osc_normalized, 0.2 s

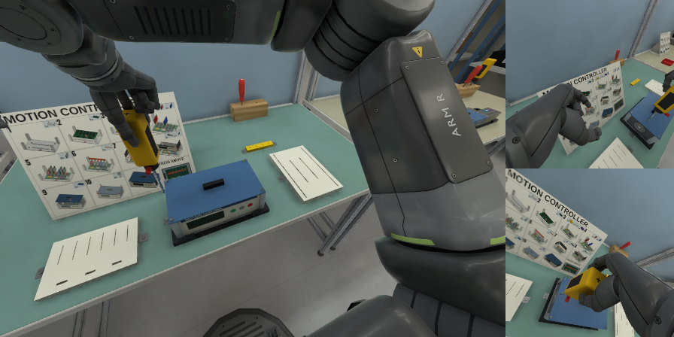R 454 56 303, -1 1 -100, 98 -17 -2, 36, tips 16 21 124, 23 72 125, 6 72 126, -10 43 56, -22 42 51. L 547 315 305, -22 -61 -77, -94 33 0, 30, tips 15 -15 124, 15 -78 126, 6 -44 74, -10 -40 66, -22 -38 59. Base. Camera 100 -29 501, 65 -29 -70, -38 -92 3

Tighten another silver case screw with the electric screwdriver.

[0.214, 0.005, -0.028, 0.003, 0.000, -0.215, 0.55, 0.000, 0.000, 0.000, 0.000, 0.000, 0.000, 0.000, 0.000, 0.000, 0.000, 0.000, 0.000, 0.000, 0.000, 0.000, 0.003, 0.002, -0.002, 0.000, 0.000, 0.000, 0.37, 0.000, 0.000, 0.000, 0.000, 0.000, 0.000, 0.000, 0.000, 0.000, 0.000, 0.000, 0.000, 0.000, 0.000, 0.000, 0.000, 0.000, 0.000]
